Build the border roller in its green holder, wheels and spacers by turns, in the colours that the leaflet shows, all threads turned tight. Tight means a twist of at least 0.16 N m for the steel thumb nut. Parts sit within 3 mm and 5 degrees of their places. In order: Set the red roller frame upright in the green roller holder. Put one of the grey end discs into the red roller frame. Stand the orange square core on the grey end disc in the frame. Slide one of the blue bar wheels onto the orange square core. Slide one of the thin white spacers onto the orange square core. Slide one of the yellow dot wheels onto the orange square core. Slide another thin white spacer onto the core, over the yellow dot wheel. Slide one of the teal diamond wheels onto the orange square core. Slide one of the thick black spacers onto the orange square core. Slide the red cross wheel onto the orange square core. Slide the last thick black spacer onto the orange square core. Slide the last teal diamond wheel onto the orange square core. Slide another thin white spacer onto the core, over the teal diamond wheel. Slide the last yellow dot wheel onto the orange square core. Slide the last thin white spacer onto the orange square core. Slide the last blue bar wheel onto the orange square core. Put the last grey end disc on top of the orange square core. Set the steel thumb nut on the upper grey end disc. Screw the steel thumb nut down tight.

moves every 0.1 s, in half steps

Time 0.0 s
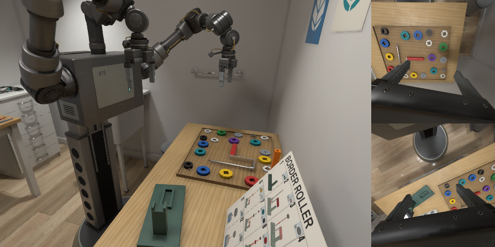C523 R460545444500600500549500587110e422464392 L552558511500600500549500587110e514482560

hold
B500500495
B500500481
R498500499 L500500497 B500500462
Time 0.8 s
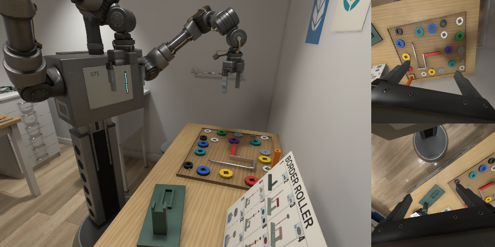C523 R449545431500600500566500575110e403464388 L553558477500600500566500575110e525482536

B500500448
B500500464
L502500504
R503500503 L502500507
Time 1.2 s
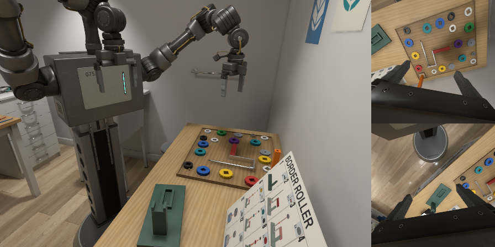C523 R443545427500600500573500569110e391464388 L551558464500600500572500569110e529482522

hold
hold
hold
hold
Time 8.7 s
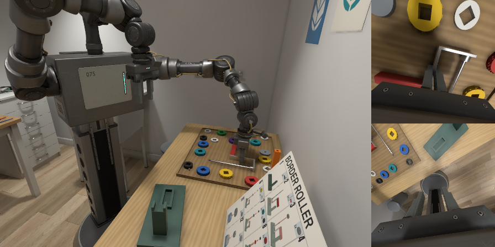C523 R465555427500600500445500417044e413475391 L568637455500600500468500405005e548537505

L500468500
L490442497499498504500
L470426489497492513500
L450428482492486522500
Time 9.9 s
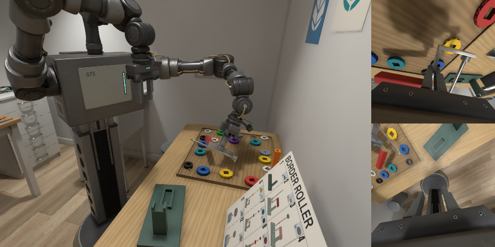C523 R465555427500600500445500417044e413475391 L537616444458588478504478403005e549536517

L426480473486478535500
L425478472486478535500
L425476472488480537500
L426476470488480537500
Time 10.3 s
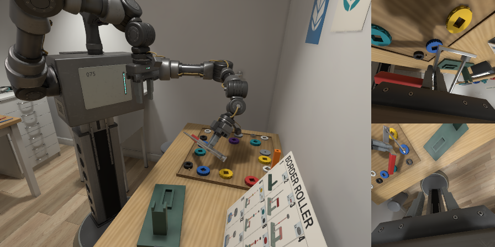C523 R465555427500600500445500417044e413475391 L523612439443574464523473407005e549543524

L428476472488478537500
L428476472488478534500
L428474472488478534500e495544532
L429474470486478535500e494544526
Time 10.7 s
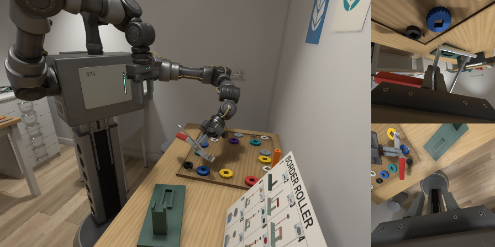C523 R465555427500600500445500417044e413475391 L510608433435558451542473413005e549551530

L430474471488478537500e491544526
L432476473488478537500e490548525
L432474473486478535500
L432476473488478534500
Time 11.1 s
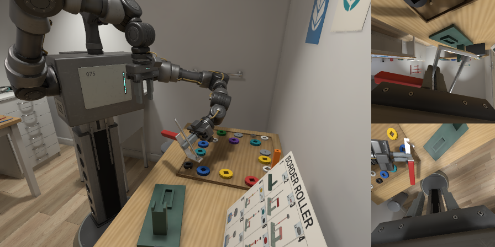C523 R465555427500600500445500417044e413475391 L499604429432541439557478421005e547560534

L432474473486478535500
R497508500 L432474473488478537500
R498526499 L433474471488478537500
R500544500 L435476472488478534500
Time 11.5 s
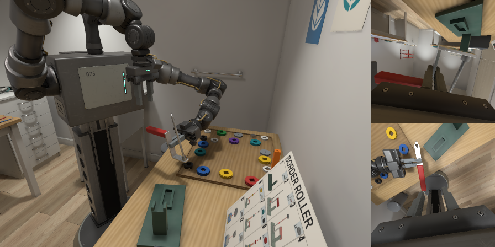C523 R465558427500600500445500417044e414476390 L484599423435518426573488433005e544571536

R500556500 L441478475489480530500
R499562502 L450480479490482528500
R497562500 L459482484492486522500
R498560499 L470488489493490518500
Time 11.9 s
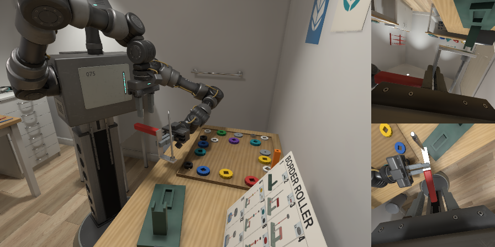C523 R465569427500600500445500417044e419482387 L475595419442504418582497442005e540581534

R498554499 L479492494495494512500
R500544500500502497500 L488496495
R500530500e510514498 L494496498499498504500
R499518502
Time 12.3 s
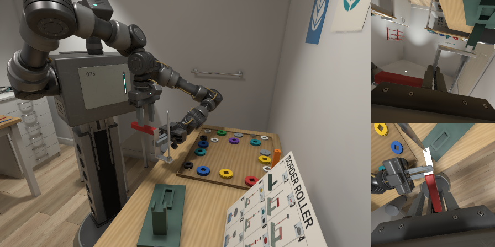C523 R465577427500600500444500417044e422487385 L473594418444500417583500444005e538585533

hold
hold
hold
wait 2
R500516500499498502500
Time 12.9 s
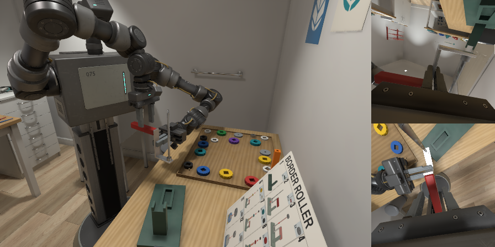C523 R465578427501600500444500417044e422487385 L473594418444500417583500444005e538585533

R502532501
R502542501
R500538500
R498528499
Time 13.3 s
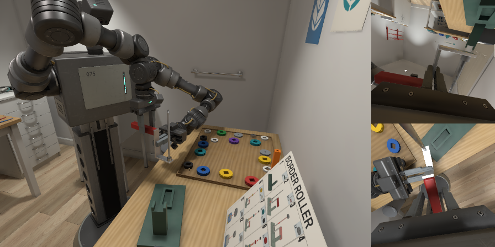C523 R465585427500600500445500417044e425492385 L473594418444500417583500444005e538585533

R497518500
R499508502
hold
hold
R500500500498500499460
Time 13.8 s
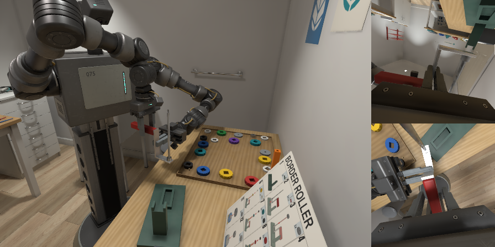C523 R465587427500600500445500417044e426493384 L473594418444500417583500444005e538585533

R500500500498500499460
R500500500500500500460
R500500500500500500460
R498500499500500500473
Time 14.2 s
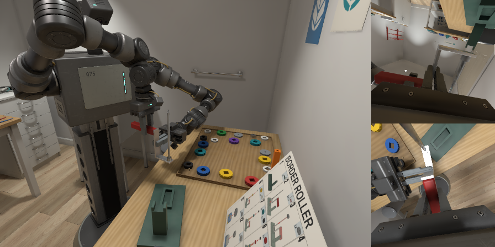C523 R465587427500600499445499417024e427493385 L473594418444500417583500444005e538585533

hold
L498500499500500500533
Le505492497
L500500500
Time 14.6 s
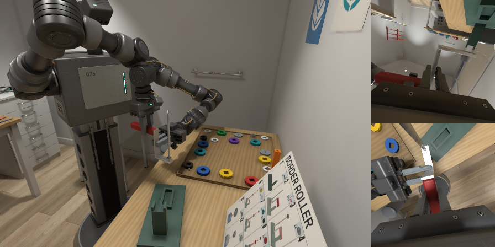C523 R465587427500600499445499417024e427493384 L473594418444499417583500444019e538585533

hold
hold
hold
L502500504
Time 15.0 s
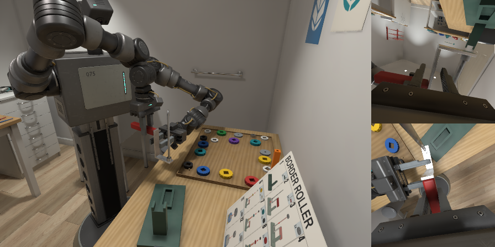C523 R465587427500600499445499417024e427493384 L473594418444499417583500444038e539584533

L512500520
L525500542
L545500568501500496500
R502498501500498500500 L560502585502498491500
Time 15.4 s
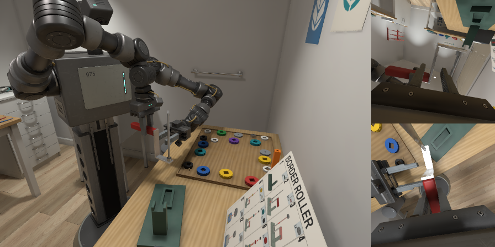C523 R465587427500600499445499417024e427493384 L479594427445501417583499445038e539581541

R502500494500490500500 L566506583504494480500
R504502485500482500500 L564510573504490470500
R507504472500470500500 L561510558506488461500
R509504466500464500500 L556512548507488459500
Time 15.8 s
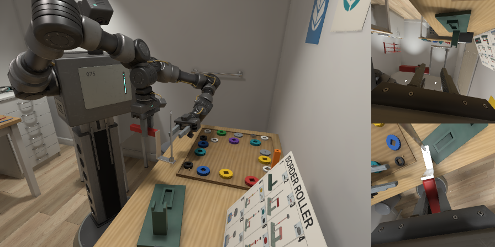C523 R466588424500600499454499411024e426494383 L490596440450512414585487449038e538568559

R512506463500458500500 L553512543507488459500
R514506465500458500500 L554514544507488459500
R514506465500456500500e489496491 L556512546507486459500
R512504463500458500500e489494494 L556510546509488458500
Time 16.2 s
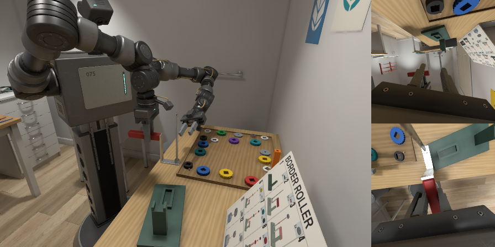C523 R469589417500600500484500401024e425494381 L502599449465530411582464456038e535559569

R510506462498458499500e491494492 L554510547510488459500
R513506462500458497500 L554510547511490458500
R513506462500456500500 L554512547512492460500
R513506462500456500500 L557512547513492459500
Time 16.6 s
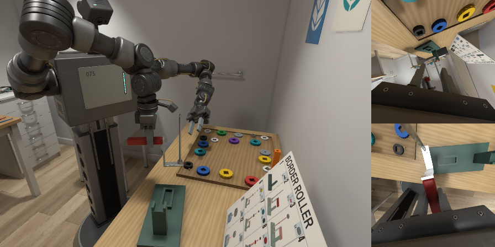C523 R471591410500600500509500400024e423494379 L511601457479542412574448457038e531550578

R513506462500456500500 L559512548515492460500
R512506463500458500500 L557512550516494459500
R512504463500458500500 L555510550517496460500
R512504463500458500500 L555510550519496461500
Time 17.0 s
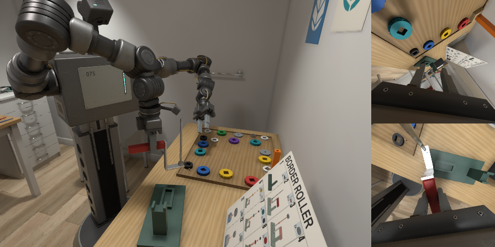C523 R474592402500600500540500408024e423494378 L524603468497555417557433453038e527544584

R514506465500456497500 L555510550520496462500
R512506463498458499500 L556510548520496462500
R512506463500458500500 L556510548523498462500
R512504463500458500500 L556510551523498462500
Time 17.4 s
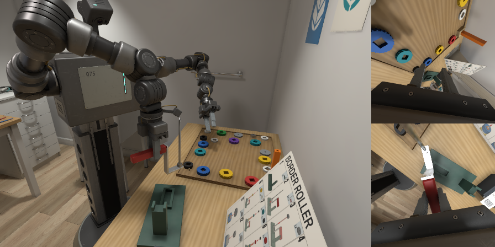C523 R476593396500600500561500421024e422495378 L533605476511564424543428446038e523539588

R512506463500456500500 L556508551525500463500
R514506465500456500500 L555510553526500465500e489496514
R512506463500456500500 L556508551528500466500e491498508
R512506463500458500500 L556508551529500467500
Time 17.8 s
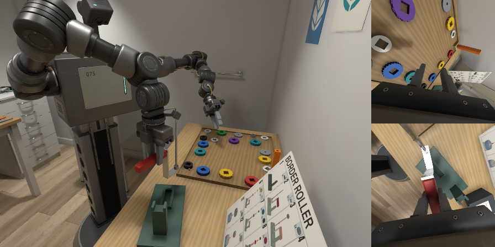C523 R479595388500600500583500445024e423495378 L545607487529572437524431432038e521537590

R513506462498458499500 L555508553530500470500
R513506462500458500500e502516491 L555508553530502470500
R512508463500458500500e501526483 L555508553531502471500
R513512462501458498500e504530483 L556508554534502471500
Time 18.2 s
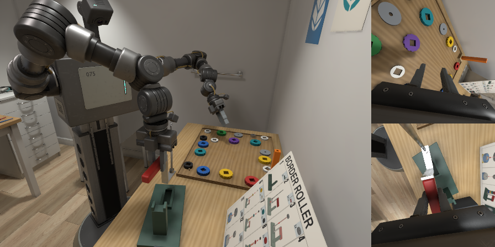C523 R481596381500600500595500470024e423498377 L556608497543576452510442419038e520536591

R514520457500458500500e509530486 L555506553536502472500
R516528456500462500500e510534488 L555506553536502472500
R513540462500474500500e515540489 L553506552536502475500
R511548468500486500500e513542490 L552506553537502476500
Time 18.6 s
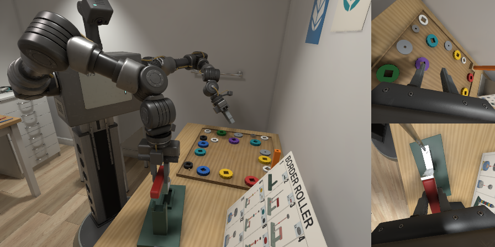C523 R484602374500600500600500491024e426505374 L565609506555577466501459409038e522537589

R508540478 L554506554536502478500
R504528485498498499500 L552506553536502478500
R502512494 L549504551535502477500
L543502546532502480500
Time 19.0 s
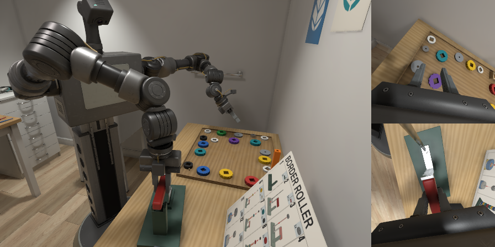C523 R485608371500600500600500493024e427510373 L575610516565574483495482402038e524539587

L538502539527502483500
L531500531521500487500
L522500521516500490500
L513500513511500493500
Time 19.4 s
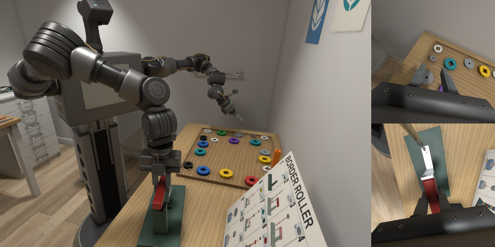C523 R485608371500600500600500493024e427510373 L582611522572569494493499400038e525540586

L505500507
hold
hold
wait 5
R499494504497500497500
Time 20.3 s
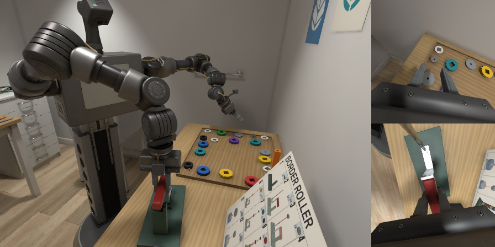C523 R485608371500600500600500493024e427510373 L582611523573568495493500400038e525541586

R498492509494500495500
R495492509491500492500
R494498508491500492500
R496504505
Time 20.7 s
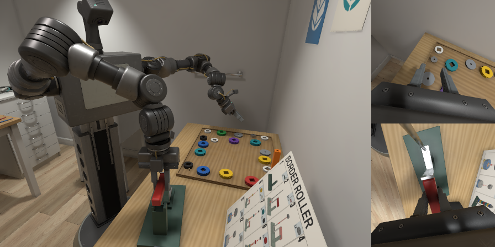C523 R484607372504600494600495493024e426508373 L582611523573568495493500400038e525541586

R499508502
R500508500
hold
R497502500
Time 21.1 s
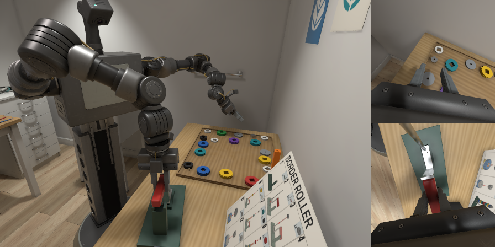C523 R484608372505600494600495493024e426508372 L582611523573568495493500400038e525541586

R494502501
R493502502
R495502503499500502500
R501502506502500504500
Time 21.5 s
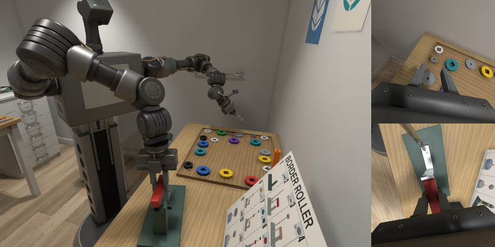C523 R484609373505600493600494493024e425508372 L582611523573568495493500400038e525541586

R503506505505498507500
R507506504506498508500
R507506501506500508500
R509504502504500508500
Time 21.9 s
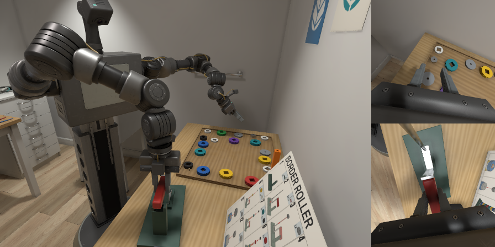C523 R485610373501600496600498494024e428510374 L582611523573568495493500400038e525541586

R507504501503500505500
R503506500504500501500
R498508496507500495500
R497510495507500495500
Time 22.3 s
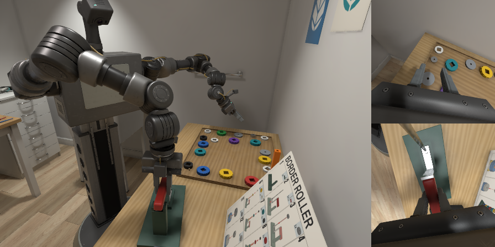C523 R485611372499600498600501493024e429512375 L582611523573568495493500400038e525541586

R498510493507500498500
R499508494
R500506497
hold
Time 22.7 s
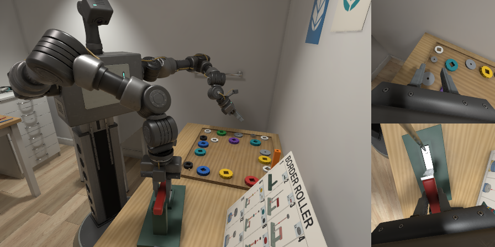C523 R485613371500600501600500493024e428514373 L582611523573568495493500400038e525541586

R498502499498500499500
hold
hold
hold
R500502500497500500521
